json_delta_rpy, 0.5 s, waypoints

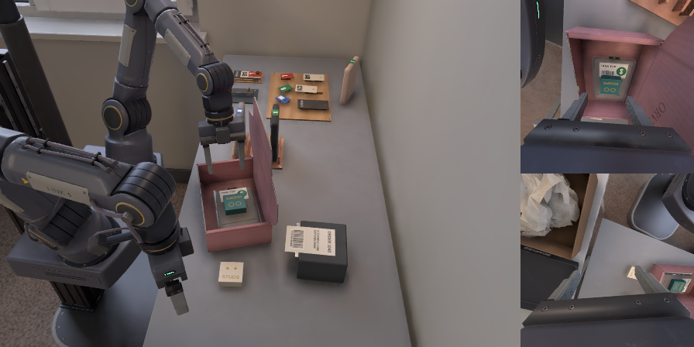R 398 -374 225, 4 3 -100, -50 87 0, 101. L 399 22 136, 14 -31 -94, 94 34 2, 70. Base. Camera 612 -760 876, -11 72 -69, 99 16 0

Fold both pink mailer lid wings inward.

{"right": {"position": {"x": 63.0, "y": 101.8, "z": 24.5}, "rotation": {"roll": 0.0, "pitch": -3.8, "yaw": 33.9}, "grip": 0.22}, "left": {"position": {"x": -23.7, "y": 77.2, "z": 85.5}, "rotation": {"roll": 7.7, "pitch": -0.1, "yaw": 0.4}, "grip": 0.18}, "base": {"forward": -0.1, "left": 0.1, "turn_left": 0.0}}
